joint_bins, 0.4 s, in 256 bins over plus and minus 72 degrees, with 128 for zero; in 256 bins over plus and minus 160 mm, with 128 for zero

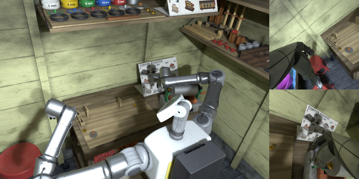R joints 93 78 -91 120 64 -80 99, 655 -343 223, -1 0 -100, 83 -56 0, 36, tips 14 24 134, 26 76 135, 7 76 135, -11 43 71. L joints 10 86 26 129 85 -92 39, 484 470 321, 0 0 -100, -100 0 0, 104, tips 9 10 133, 25 -112 135, 7 -113 135, -11 -113 131. Torso joints 649. Base. Camera -462 582 1202, 69 -43 -58, -49 -87 7

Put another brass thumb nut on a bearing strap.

121 107 123 114 116 140 127 88 128 128 128 128 128 128 128 128 128 128 128 128 128 128 128 128 128 128 128 255 128 128 128 128 128 128 128 128 128 128 128 128 127 128 128 128
